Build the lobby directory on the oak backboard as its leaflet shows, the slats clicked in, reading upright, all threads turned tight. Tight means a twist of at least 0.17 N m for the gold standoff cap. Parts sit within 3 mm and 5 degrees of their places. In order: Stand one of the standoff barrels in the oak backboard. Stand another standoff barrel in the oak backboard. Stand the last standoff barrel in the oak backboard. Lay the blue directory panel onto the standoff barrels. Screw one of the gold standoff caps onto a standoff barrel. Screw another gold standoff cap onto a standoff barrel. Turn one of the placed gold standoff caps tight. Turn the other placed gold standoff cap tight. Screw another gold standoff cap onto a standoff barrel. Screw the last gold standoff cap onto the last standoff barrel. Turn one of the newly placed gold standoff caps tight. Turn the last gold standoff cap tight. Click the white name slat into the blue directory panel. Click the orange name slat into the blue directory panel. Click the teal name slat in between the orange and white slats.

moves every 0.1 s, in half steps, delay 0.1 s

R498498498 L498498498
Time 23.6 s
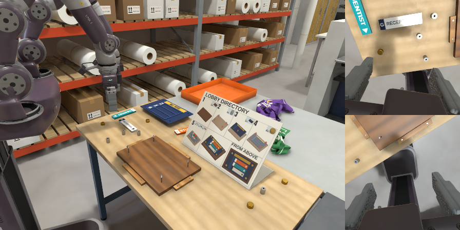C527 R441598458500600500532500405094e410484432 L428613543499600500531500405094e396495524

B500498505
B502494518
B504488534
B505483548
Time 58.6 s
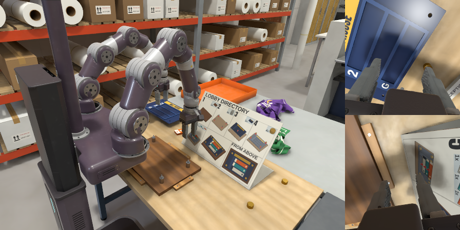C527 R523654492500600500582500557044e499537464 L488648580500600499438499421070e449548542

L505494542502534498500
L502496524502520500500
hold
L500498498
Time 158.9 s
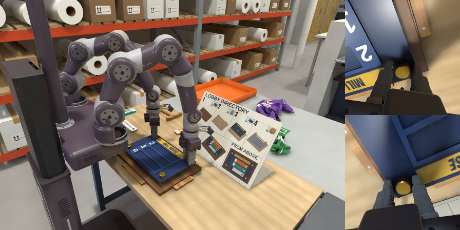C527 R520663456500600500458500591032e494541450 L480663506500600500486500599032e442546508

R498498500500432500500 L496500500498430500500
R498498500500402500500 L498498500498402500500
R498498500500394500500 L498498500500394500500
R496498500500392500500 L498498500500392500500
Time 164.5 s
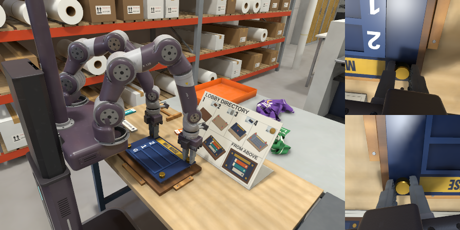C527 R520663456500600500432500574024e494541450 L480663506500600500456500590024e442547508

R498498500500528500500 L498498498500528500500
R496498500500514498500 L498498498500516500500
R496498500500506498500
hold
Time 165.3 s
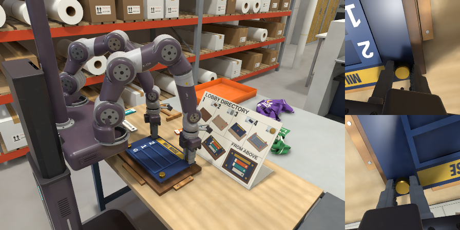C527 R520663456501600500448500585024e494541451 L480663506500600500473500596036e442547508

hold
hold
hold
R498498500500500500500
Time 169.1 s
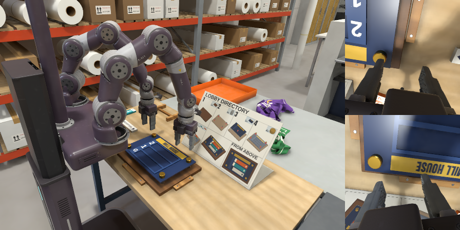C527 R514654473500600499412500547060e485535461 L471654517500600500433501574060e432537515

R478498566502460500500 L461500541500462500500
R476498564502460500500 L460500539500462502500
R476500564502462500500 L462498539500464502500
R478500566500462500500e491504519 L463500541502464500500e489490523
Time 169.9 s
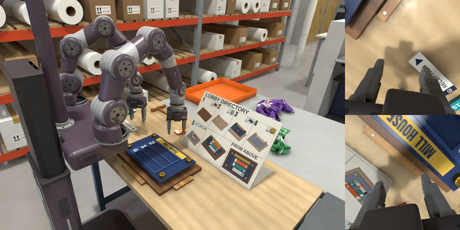C527 R506654502500600500401500490060e479538476 L455654534500600499403500525060e425533526

R490498567502460500500 L463498541502464500500
R500498566500462500500 L463500541500464502500
R512500563500462500500 L462500539500462502500
R522498563502462502500 L464500538502462500500
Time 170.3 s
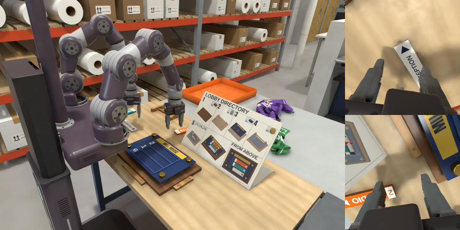C527 R506654516501600499408500461060e479543483 L447654543500600499400500497060e421532531

R526498558502462502500 L464500538502464500500
R532498556502462500500 L462498539500464502500
R534498554502462498500 L462498539500462502500
R529498544502462500500 L465498540502464502500
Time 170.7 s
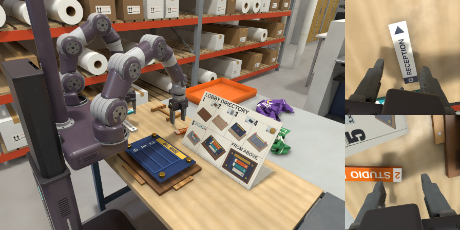C527 R512654529500600499423500436060e482549490 L439654552501600499405500469060e416532537

R522498533502458500500 L464500538502464502500
R513500517502438500500 L470498532502464500500
R504500504500418500500 L476498524500466500500
R500498498500410498500 L487498513500478502500
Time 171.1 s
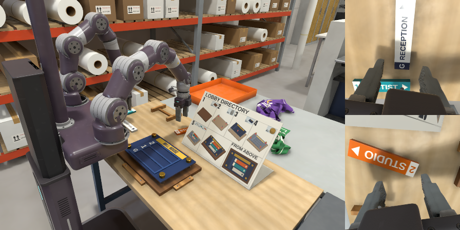C527 R516654536500600500456500410060e484553492 L432655559501600499417500444060e412532541

R498498496500408500500
R498498498500406500500 L500498498502500500500
R500498498500412500500
R500498498500446500500
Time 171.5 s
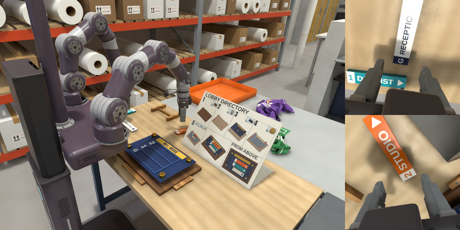C527 R516654536500600500525500403060e484553492 L431655560500600500421500439060e412532541

hold
R500498498500498500500
hold
hold
hold
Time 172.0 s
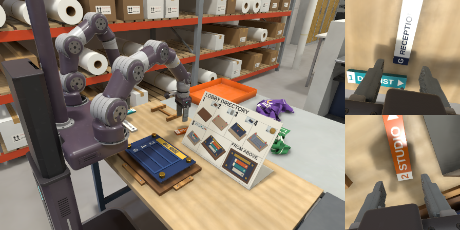C527 R516654535500600500540500408060e484553492 L431654560500600500421500439060e412532541

hold
R500500496 L500498498
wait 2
L500500498
hold
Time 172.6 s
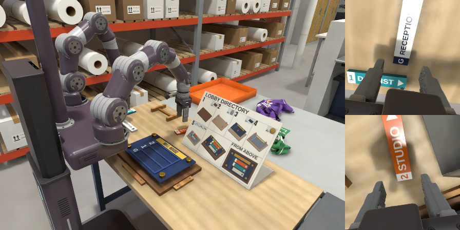C527 R516654535500600500539500408060e484553492 L431655560500600500421500439060e412532541

R512510505 L509510483
R537530516 L528530462
R549550519500498500500 L535548454
R541560515 L530556462
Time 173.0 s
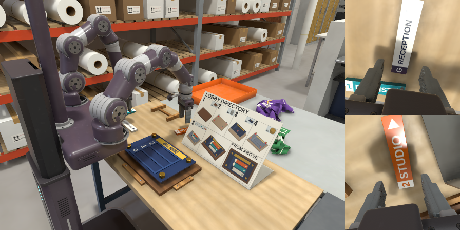C527 R523661538500600499540499408060e489561495 L436661554500600500421500439060e419536540

R525560508 L517558477
R508558503 L503556488
R498546500 L498546496
R498528500 L498528500
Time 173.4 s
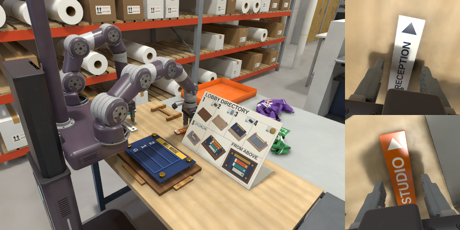C527 R526673539500600499540499408060e492572497 L438673551500600500421500439060e428546543

R498512498502500500500 L500514498
R498504498
R500500498
hold
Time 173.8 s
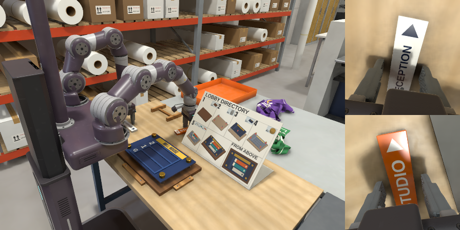C527 R526675539500600500540500408060e492574497 L438675551500600500421500439060e428548544

R498498498500500500460 L498498500500500500460
R498498498500500500460 L498498500500500500460
R498498498500500500460 L500498498500500500460
R500498498500500500490 L500498498500500500490
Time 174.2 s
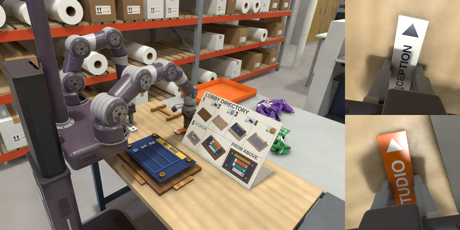C527 R526675539500600500540500408037e492574497 L438675551500600500421500439037e428548544

R500498498500500500490 L498498498500500500490
R500498498500500500490 L498498498500500500490
R498498500
hold
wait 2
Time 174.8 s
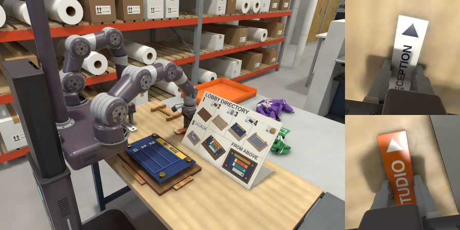C527 R526675540500600500540500408037e492574497 L438675551500600500421500439037e428548544

hold
R500470498
R498440496
R486418493
R471410486500500500500
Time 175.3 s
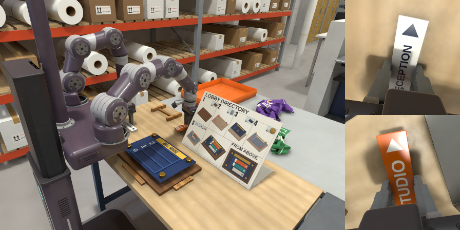C527 R525665539500600500540500408037e490565496 L438675551500600500421500439037e428548544

R444428476
R417456463498502500500
R403480454498516502500
R402492448500530502500
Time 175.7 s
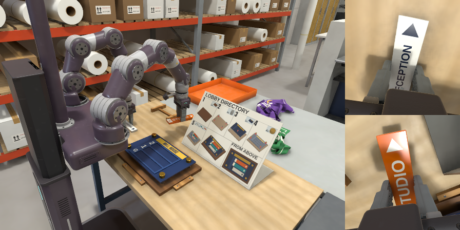C527 R510654532501600501536500407037e480549490 L438675551500600500421500439037e428548544

R410498438500538502500
R419500425498538502500 L500494500
R436500414498538502500 L500470498
R455498403498538502500 L500442496
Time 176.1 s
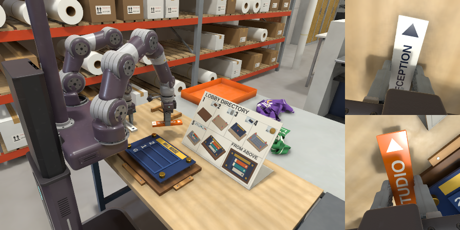C527 R493654517501600501508501400037e471539483 L438672551500600500421500439037e427546543

R481498393500538502500 L505418486
R505500389500538500500 L514408473
R527500394498540500500 L530432446
R544500401498540500500 L549462421
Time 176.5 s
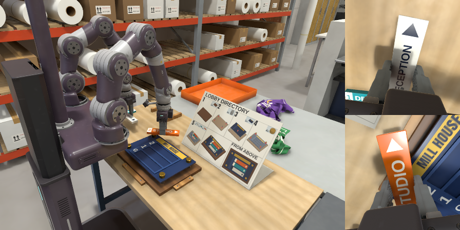C527 R493654494500600501479501402037e473534471 L442656545500600501421501439037e420533532

R556500406498538500500 L558482408498498500500
R564498410498538500500 L562490402
R568498413496538498500 L560494402
R573498417496538498500 L558494402
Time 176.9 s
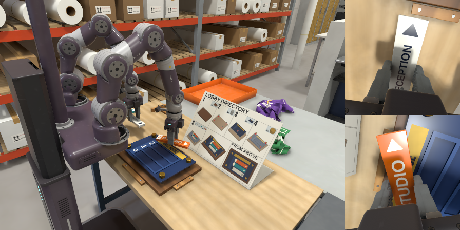C527 R506654475499600501452501412037e481533460 L455653525500600501422501438037e425532519

R573498421498538498500 L558494402
R569498425498540498500 L556494406
R560498434498540498500 L549494419496498500500
R547498447498536498500 L536496437
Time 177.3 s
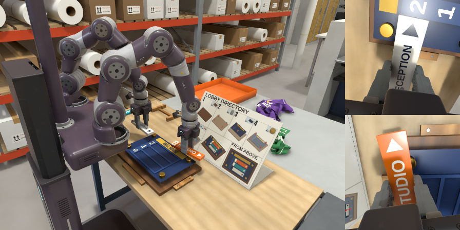C527 R521654460499600501429500430037e489536451 L467652506499600501422500438037e431535508

R526496470498522498500 L518498465
R507496491
L498498500
hold
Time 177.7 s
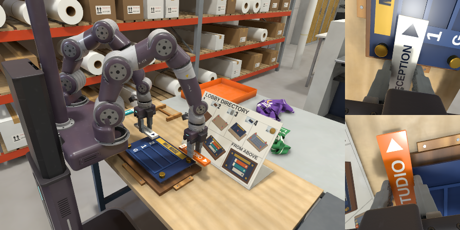C527 R525654456500600500422500437037e490536449 L470652502500600500422500437037e432535506

hold
hold
B498497500
B492488500
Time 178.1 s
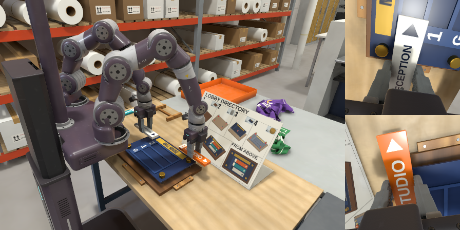C527 R525654456500600500422500437037e490536448 L470652501500600500422499437037e432535506

B484476500
B477465500
B472457500
B469452500
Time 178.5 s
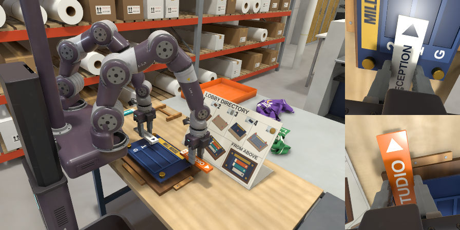C527 R526654439500600500422500437037e492536431 L471652484500600500422500437037e433535489

B468452500
B471455500
B475462500
B481472500
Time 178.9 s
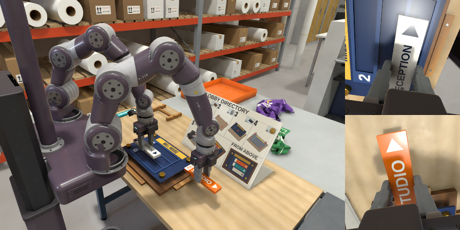C527 R529654415500600501422501437037e495536408 L474652461500600500422500437037e436535466

B490484500
hold
hold
L500500504
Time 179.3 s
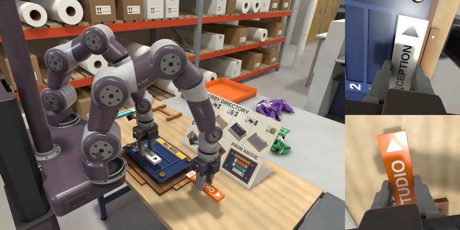C527 R530654411500600500422500437037e495536404 L475652457500600500422500437037e437535461

hold
hold
hold
hold
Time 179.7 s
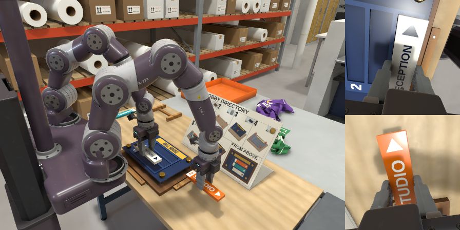C527 R530654410500600500422500437037e495536403 L475652456500600500422500437037e437536461

hold
hold
hold
L494510498
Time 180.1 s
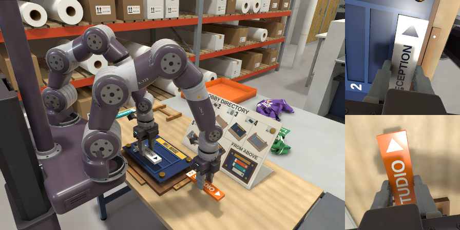C527 R530654411500600500422500437037e495536404 L475652457500600500422500437037e437536461

L492520501
L494514502500500498500
hold
L496498500
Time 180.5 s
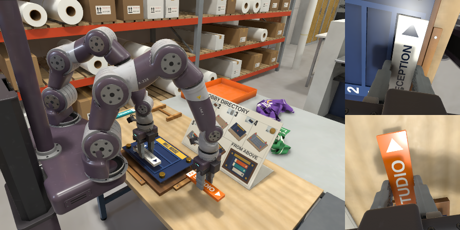C527 R530654411500600500422500437037e495536404 L474655457500600500422500437037e438537461

hold
hold
hold
hold
L496498502
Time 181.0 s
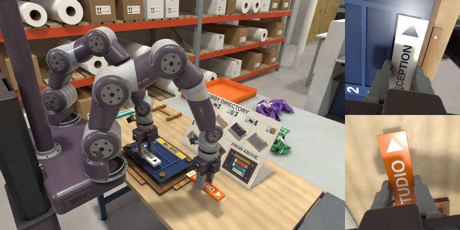C527 R530654411500600500422500437037e495536404 L474655457500600500422500437037e438537461

hold
hold
hold
L502510500496500502500
L506524500494500506500
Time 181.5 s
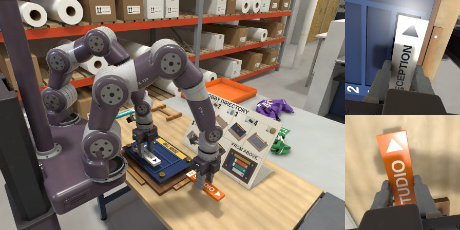C527 R530654411500600500422500437037e495536404 L474655457500600499422500437037e439538461

L504528500494500506500
L500522500494500502500
L496514500
L496508500
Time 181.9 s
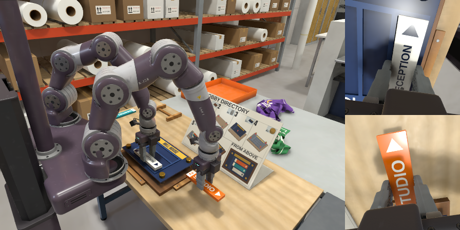C527 R530654411500600500422500437037e495536404 L475661457496600495422494438037e443542462

L496504504
L497502508
L497502508502500500500
L498504504504500498500
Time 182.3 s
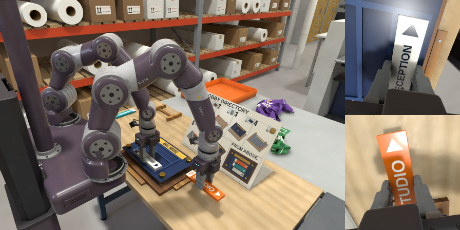C527 R530654411500600500422500437037e495536404 L475662457497600495422495437037e443542462

L498506502506500498500
L498508500506500496500
L498516500504500498500
L498522500
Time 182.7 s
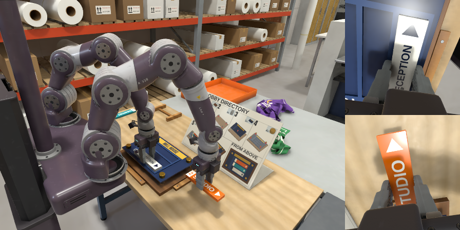C527 R530654411500600500422500437037e495536404 L475663457500600500422500437037e443543461

L498524500
L498520500
L498512500
L498504500
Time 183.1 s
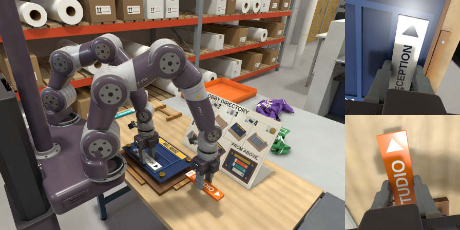C527 R530654411500600500422500437037e495536404 L475663457500600500422500437037e443543461

L498502500
hold
hold
L498498500
L498494500
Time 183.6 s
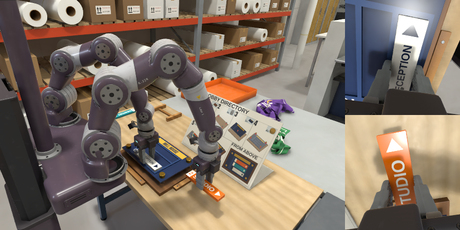C527 R530654411500600500422500437037e495536404 L475663457500600500422500437037e443543460

hold
hold
L498496500500500500515
hold
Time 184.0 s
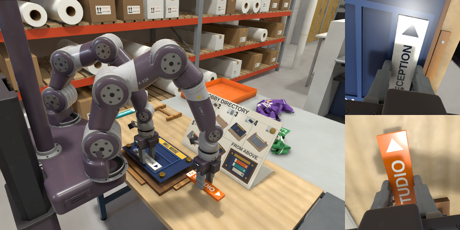C527 R530654411500600500422500437037e495536404 L475663457500600500422500437040e443543460

hold
hold
hold
hold
R483498523 L493476511500486500508
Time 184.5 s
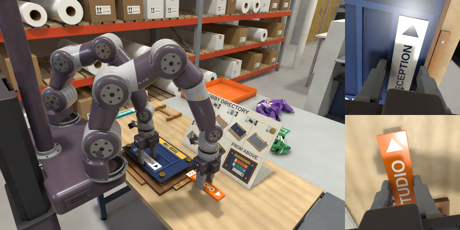C527 R530654411500600500422500437037e495536404 L475663457500600500422500437052e443542460

R467498548 L486456525500474500500
R453496571 L472458554500468500500
R443496584 L459472579500466500500
R442498590 L456486591500468500500
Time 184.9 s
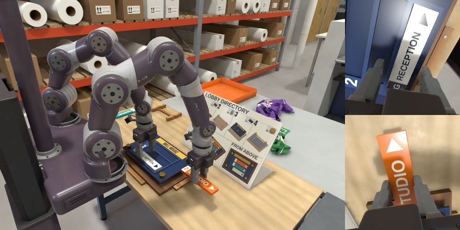C527 R523654422501600500422500437037e490535412 L471655466500600500436500423060e436535467

R442498590 L454496595500468502500
R442498590 L454500597502468502500
R440498590 L454500595502468500500
R440498590 L454498595502468500500
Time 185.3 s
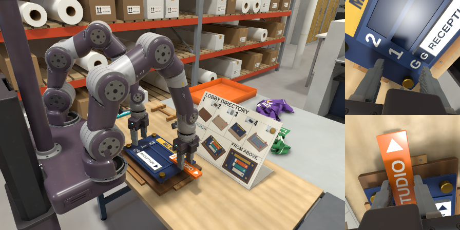C527 R511654442501600499422500437037e483535423 L462654486500600499456499410060e431533480

R440498592 L452500597502468502500
R440498590 L452500597502468502500
R444498588 L454500597502468502500
R451500575 L454498595504468502500
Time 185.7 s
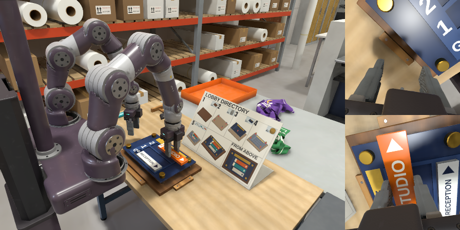C527 R499654461501600499422500437037e476537434 L452654507500600498479499402060e425534492

R462502557 L454498595504466502500
R478500530 L454498595502466502500
R493498509 L454500597502468502500
L456498595502468502500
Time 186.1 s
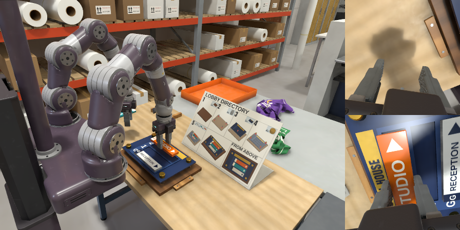C527 R492654472500600500422500437037e474538438 L442654528500600498504498400060e419536504

L456498595504468500500
L454498595504468500500
L454498595502468502500
L456498595502466502500
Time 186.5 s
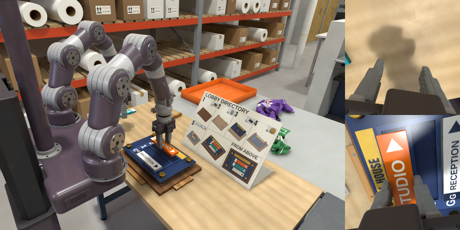C527 R492654472500600500422500437037e474538438 L433654549501600499528499404060e413539515

L456498595502466502500
L456498595502468502500
L456498593502468502500
L461498579502468500500
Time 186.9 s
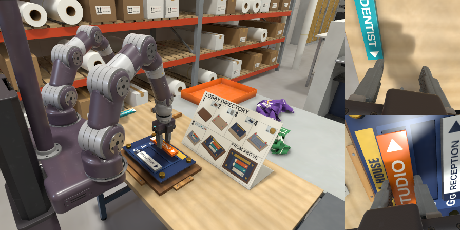C527 R492654472500600500422500437037e474538438 L423654570500600499551499414060e408546525

L470498560502470500500
L484498533502482502500
hold
L500498500
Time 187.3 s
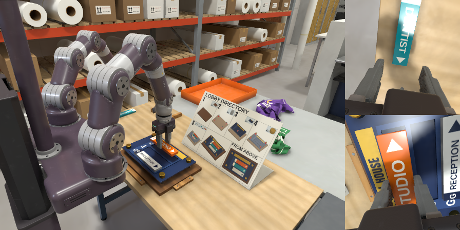C527 R492654472500600500422500437037e474538438 L418654581500600499565499424060e406550530

L500498498502500500500
hold
R498502498 L502500502
R502514494496500502500 L521518515
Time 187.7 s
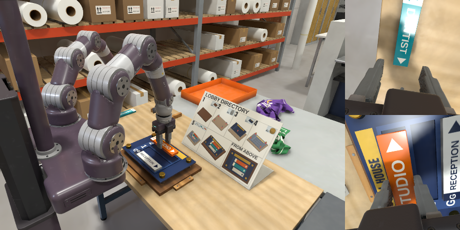C527 R492655472500600500422500437037e474539438 L418654581500600500565500424060e406551530

R503526490492498505500 L538538530
R503528492494498504500 L538552530
R502524494496500504500 L527556520502498498500
R500516496 L511554507
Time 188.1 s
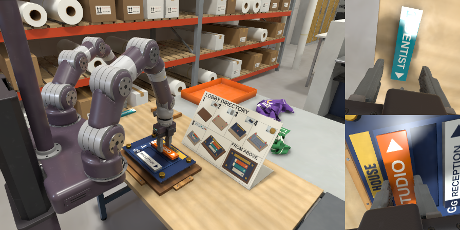C527 R493660471497600496423495437037e477543442 L425664587500600499565500424060e410562535

R498508496 L502552500
R498504500 L500536498
R498504506 L500520498
R500504504500500500500 L500508498
